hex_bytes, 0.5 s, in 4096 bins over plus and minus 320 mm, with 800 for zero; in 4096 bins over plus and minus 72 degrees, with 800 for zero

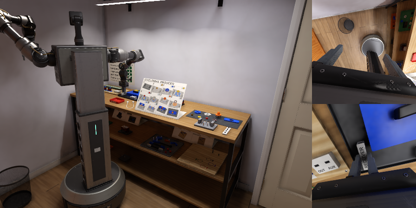R -338 603 2134, 0 100 0, 76 0 -65, 17. L -990 201 1655, 0 100 0, 82 0 57, 110. Base. Camera 639, 1 32 95, 100 -2 0

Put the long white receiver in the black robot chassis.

84698D6AF806804923ECB800800800800800800000800800800
